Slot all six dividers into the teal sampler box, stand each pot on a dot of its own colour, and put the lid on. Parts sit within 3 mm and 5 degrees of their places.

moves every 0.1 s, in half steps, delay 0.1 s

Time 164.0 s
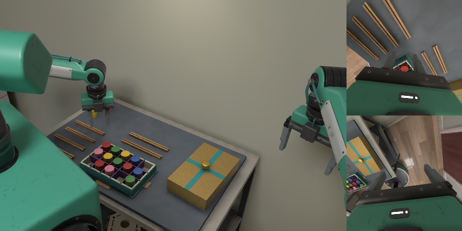C535 R590639407500600500572499430110e579606317 L441691505500600500597500523046e350621492

L466498594e497498497
L465498593e502496499
L465500593e511496504
L466504590
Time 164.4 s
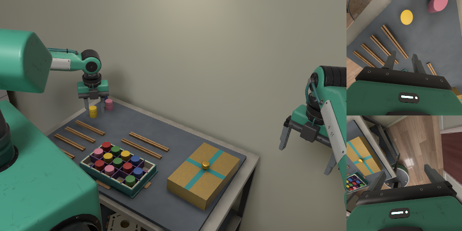C535 R590639407501600500572499430110e579605317 L433691527500600500597500523046e348621491

L471510577
L477516556
L486516533
L493514514
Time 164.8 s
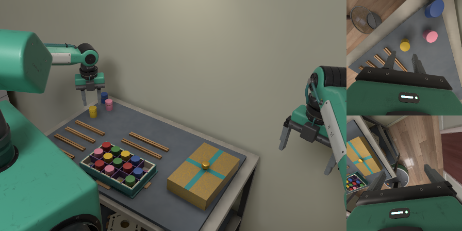C535 R590639407501600499572499430110e579605317 L427694542500600500597500523046e350622492

L499508503
hold
hold
hold
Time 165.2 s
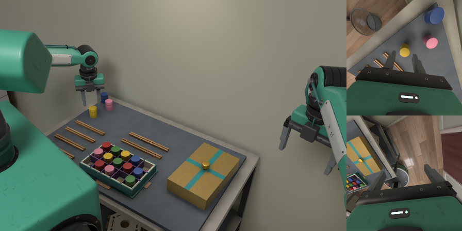C535 R590639407501600499572499430110e579605317 L427696544500600500597500523046e350622492

hold
hold
L500496496
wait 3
L501518497
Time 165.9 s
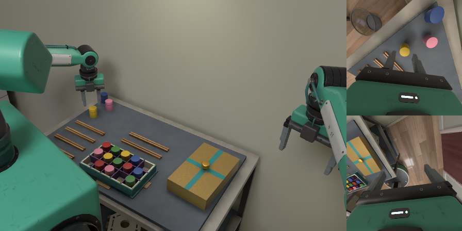C535 R590639407501600499572499430110e579605317 L427696543500600500597500523046e350622492

L503536497
L503534497
L501518497
L499506498
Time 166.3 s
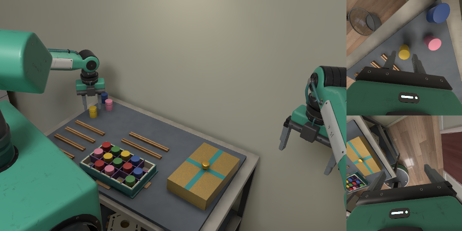C535 R590639407501600499572499430110e579605317 L428701543500600500597500523046e351624492

hold
hold
L499498498500500500478
hold
